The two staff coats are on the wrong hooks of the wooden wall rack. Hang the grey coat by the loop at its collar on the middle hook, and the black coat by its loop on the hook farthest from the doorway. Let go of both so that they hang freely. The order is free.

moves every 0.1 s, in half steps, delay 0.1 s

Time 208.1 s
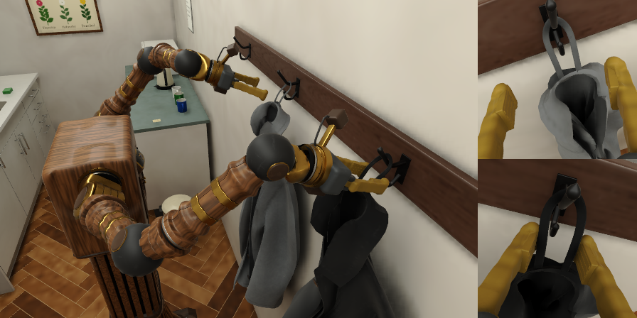C534 R558587361588539527530500404035e447614343 L513586467590541515517500401088e417580517

R431430491 L380500552488492547500
R408446483 L376502550488492550500
R380474478 L375500549488492550500
R360498477 L375500549488492550500
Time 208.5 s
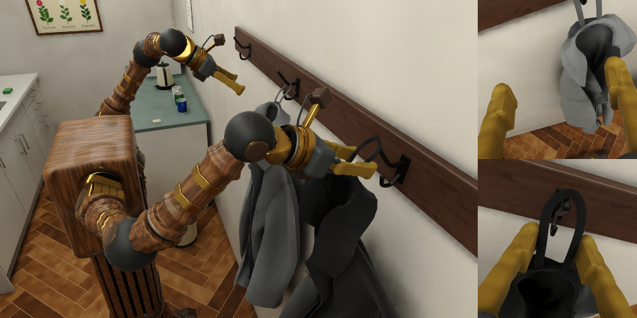C534 R549578359588538527529500404035e444610343 L496586475577562516521498402088e412576525

R350514480 L376500550488492550500
R344522486 L378500552488492550500
R341526498 L378500552488492550500e494502532
R343528513 L381500549488494547500e483496529
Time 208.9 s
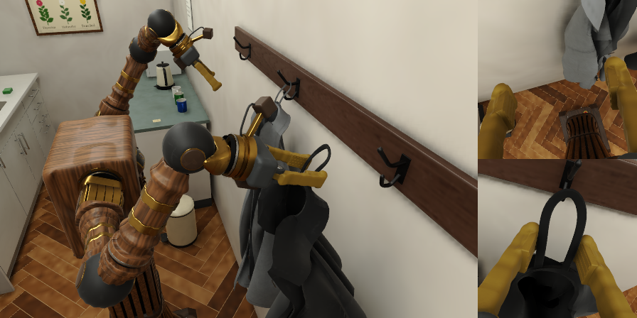C534 R527581356589538526528500404035e434621333 L478586483557581514526499403088e407574531

R353528542 L395498541490494540500e480494523
R367528569 L416500531491496532500e490498516
R390526602 L446498521494496521500
R411526623 L469500514
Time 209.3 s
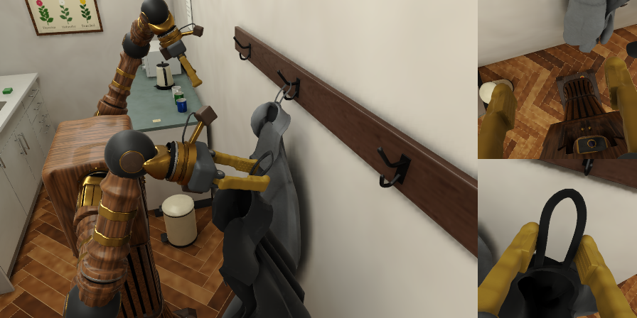C534 R506586362589538526528500404035e427632328 L463586489539591511528500404088e401571536

R429524637
R438524642 L491500502
R442524646e531452518
R442522646
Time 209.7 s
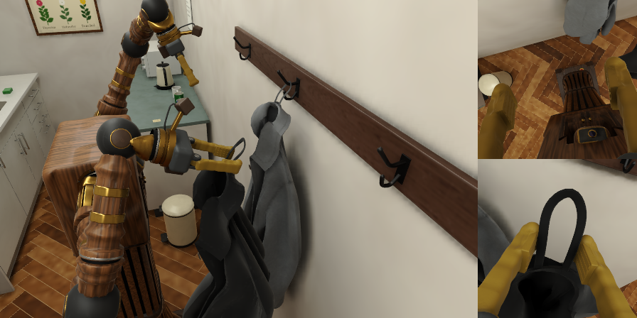C534 R495591383589538526528500404035e427633328 L462586490536593511529500404088e399571537

R444524648
R444522648
R444522648
R442522646
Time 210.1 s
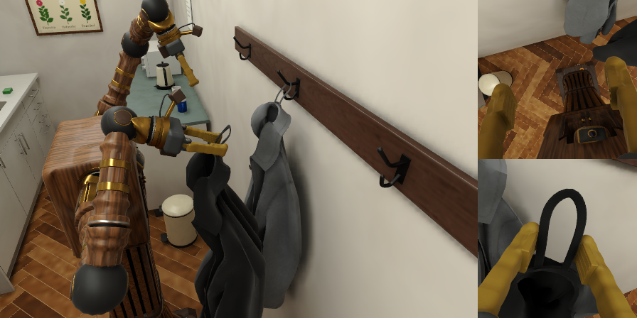C534 R488595406589538526528500404035e431623331 L462586490536593511529500404088e399571537

R441522645
R441520645
R441520645e559384616
R442520646
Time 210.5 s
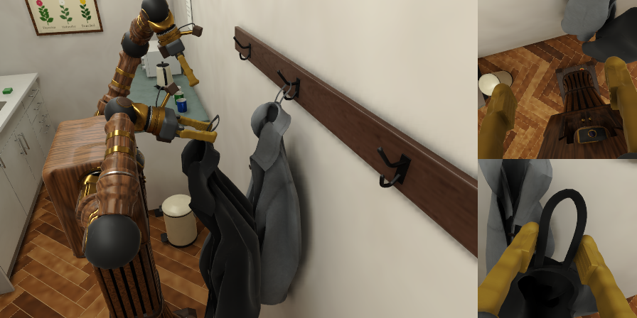C534 R481600428589538526529500404035e437606341 L462586490536593511530500404088e399571537

R442520646
R442518646
R444512640e538418658
R447508634
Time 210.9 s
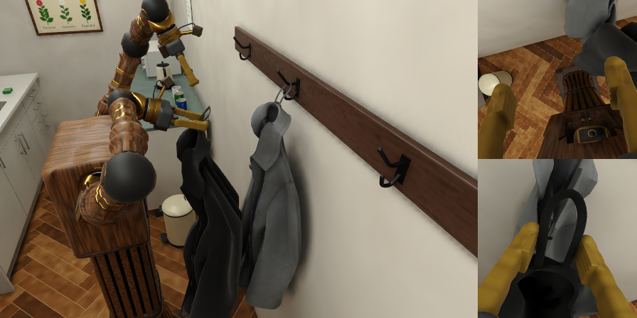C534 R473604451589538526529500404035e442587361 L462586490536593511530500404088e399571537

R449502627
R452500624e516462646
R454494620e512474641
R455492619
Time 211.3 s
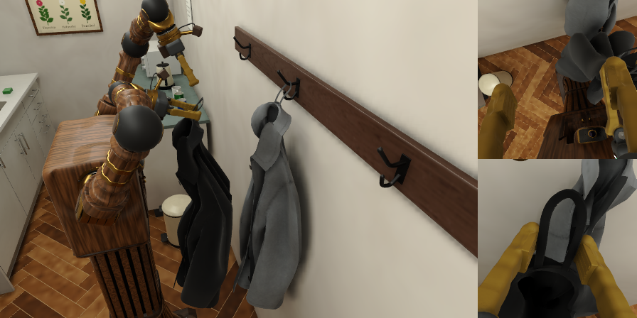C534 R466606471588538527529500404035e442575384 L462587490536593511530500404088e399571537

R461492604
R466492586
R475492554
hold
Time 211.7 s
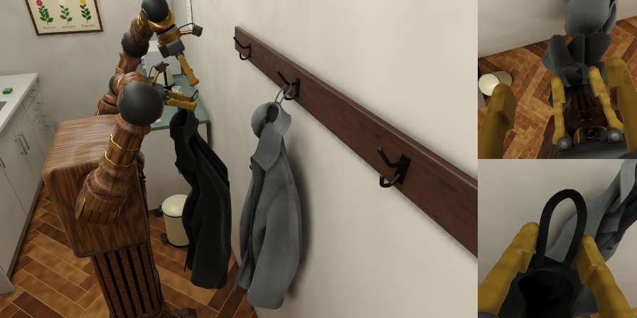C534 R461606488588538527529500404035e439570403 L462586491536593511530500404088e399570537

hold
R494490500
hold
hold
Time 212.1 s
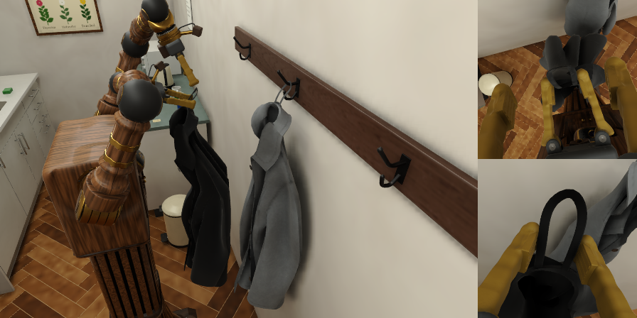C534 R461606490588538527530500404035e438569407 L462586490536593511529500404088e399570537

hold
hold
R492492497 L493498495
L492498494
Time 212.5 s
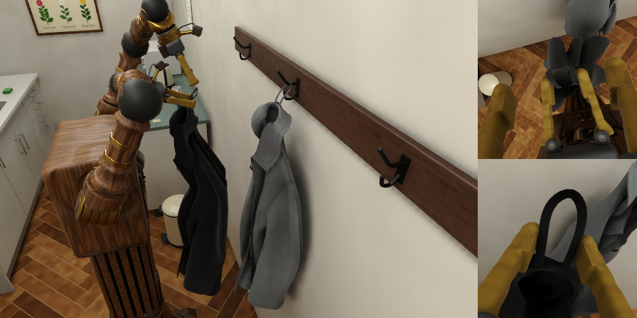C534 R461606490588538527529500404035e438570407 L462586490536593511529500404088e399570537

hold
R490492498
L492500497
hold
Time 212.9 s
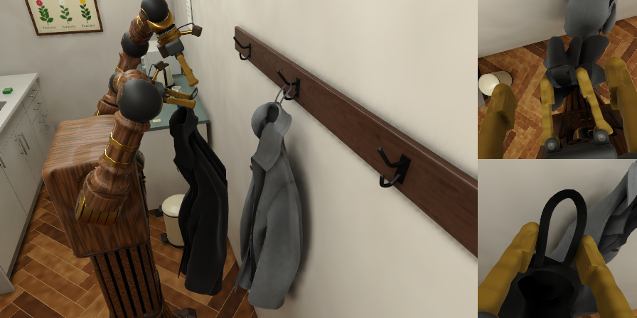C534 R461606490588538527529500404035e437569407 L461586490536593511530500404088e399570537

hold
hold
L499516498
L503536500
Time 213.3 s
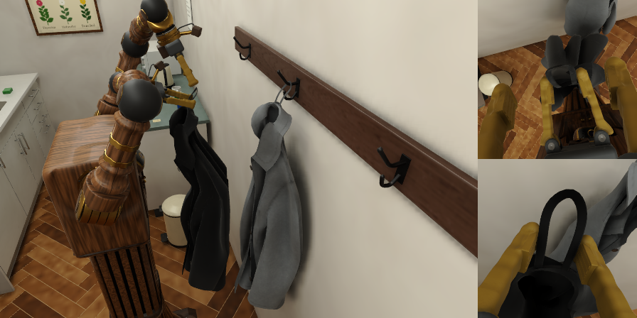C534 R461606490588538527529500404035e437569407 L461587490536593511529500404088e399570537

L510556502498500501500
L511566504
L511560504
L508552503
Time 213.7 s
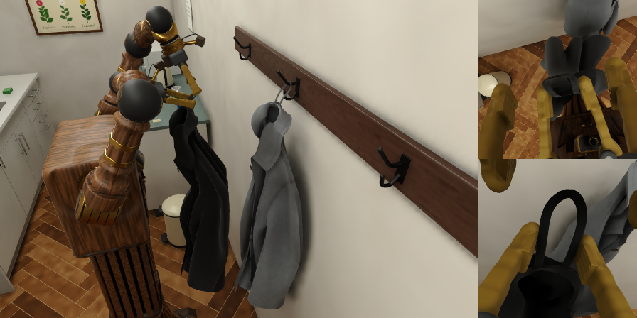C534 R461606490588538527529500404035e437569407 L464595491536593511530500404088e401572540

L507540502
L506534500
L506532500
L506528500
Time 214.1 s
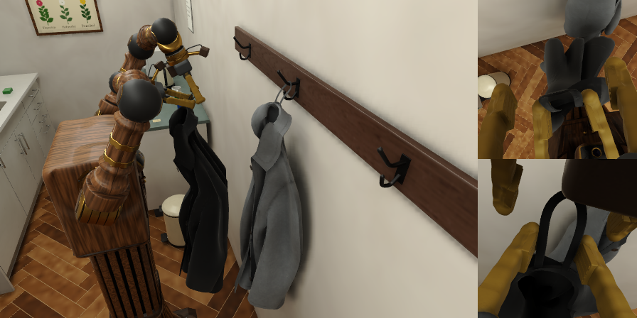C534 R461606489588538527529500404035e437569407 L466602491535593511530500404088e403574544

L503520500
hold
hold
hold
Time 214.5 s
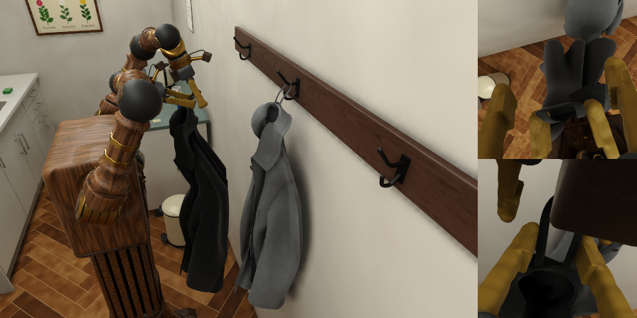C534 R461606490588538527529500404035e437569407 L467605492535593511530500404088e404575545

hold
L495498497500502500460
L495498497500502500460
L495498497500500500460
L492498497500500500460
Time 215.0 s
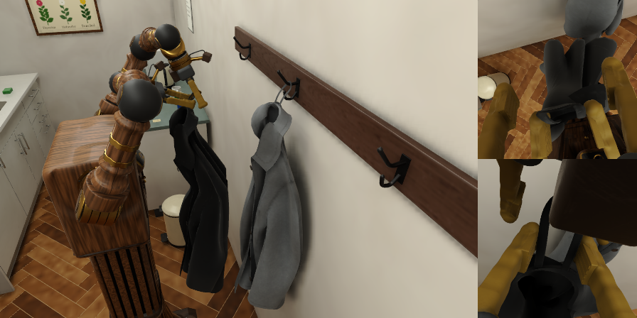C534 R461606490588538527529500404035e437569407 L467605492535593511529500404077e404575545

L492498497500500500490
L492498497500500500490
L495498497500500500490
hold
L495498497
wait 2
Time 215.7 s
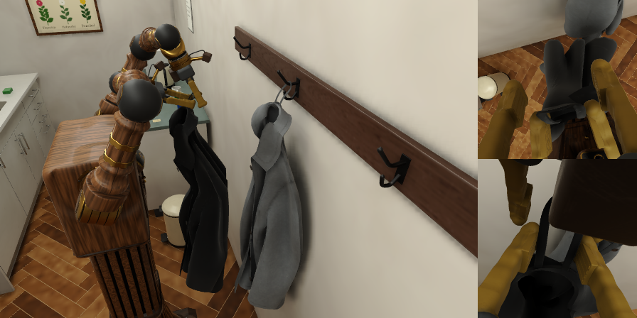C534 R461606489588538527529500404035e437569407 L467605492535593511529500404066e404575545

hold
hold
R494496500502500499511
hold
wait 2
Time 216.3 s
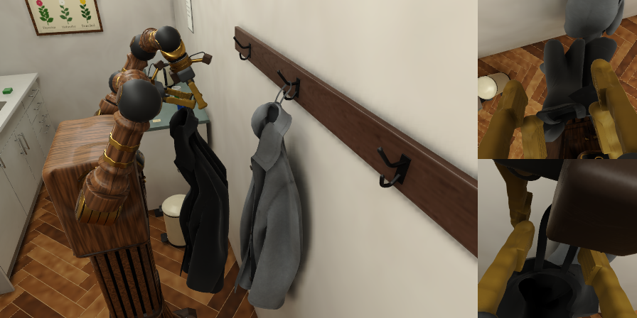C534 R461605490589537528529501404046e437569406 L467607492536593511529500404066e404576545

hold
hold
hold
R493500498
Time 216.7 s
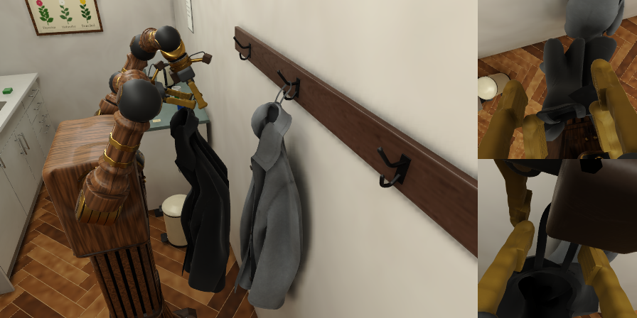C534 R461605490589537527529500404046e437569407 L467607492536593511529500404066e404576545

hold
hold
hold
hold
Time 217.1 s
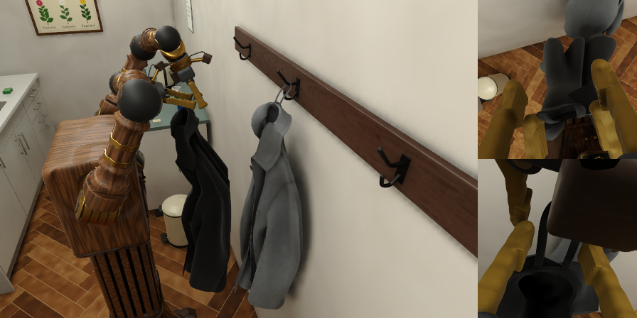C534 R461606490589537527529500404046e437569407 L467606492536593511529500404066e404576545

R469488492e518512503
R447478485e506504500
R424468477e492496497
R414464469e485492489
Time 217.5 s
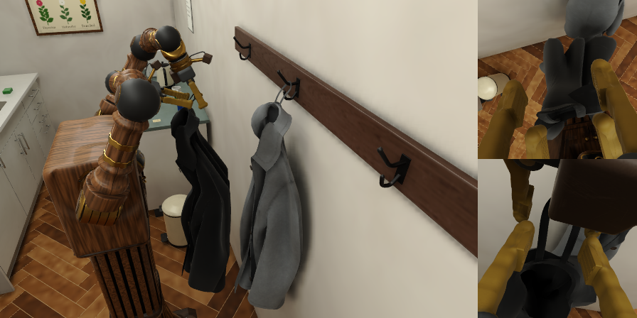C534 R457604488589537527530500404046e436569406 L468606492536593511529500404066e404576545

R431472443e500500463
R460484415e520512432 L490488501499500498500
R494498388e543528398 L487482519500500494500
R520508368e556544373 L483472544504500486500
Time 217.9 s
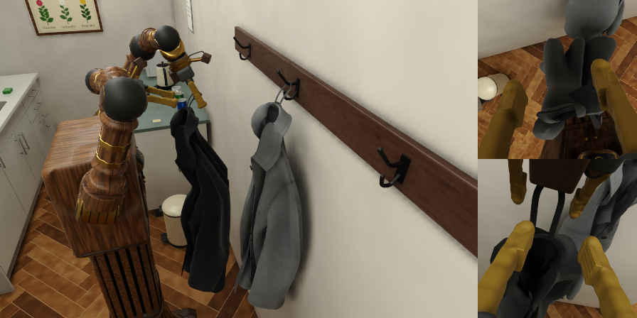C534 R448600480589537528530500405046e431567402 L467606492536593511529500404066e404576545

R532514360e561560361 L472460578507500478500
R534516363e560574357 L461448607510500469500
R527514383e552576374 L452434624511500464500
R520512408e543570401 L451434629512500463500
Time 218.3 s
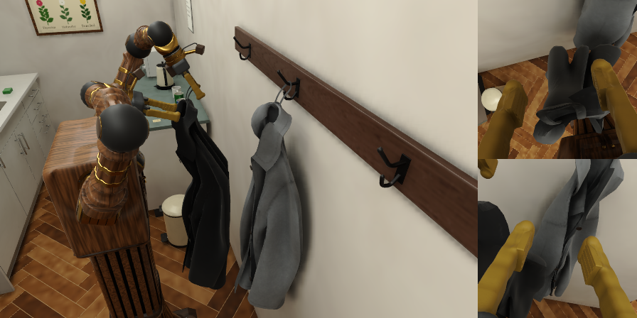C534 R453602459588537528530501405046e435572381 L464602505547587514529500404066e397576554

R511508440498502501500e537552439 L452434630511498461500
L456438632511498461500
R497500487 L466438634511498461500
R493498495 L477438635511500461500
